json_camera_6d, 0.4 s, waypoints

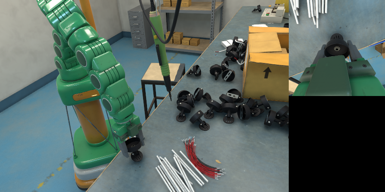R -41 192 826, 22 87 45, -73 45 -51, 65. Camera 663, -12 -82 -56
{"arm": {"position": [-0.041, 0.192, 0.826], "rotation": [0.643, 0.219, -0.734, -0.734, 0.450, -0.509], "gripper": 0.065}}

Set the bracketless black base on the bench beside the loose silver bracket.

{"arm": {"position": [-0.039, 0.199, 0.831], "rotation": [0.643, 0.219, -0.734, -0.734, 0.450, -0.509], "gripper": 0.056}}
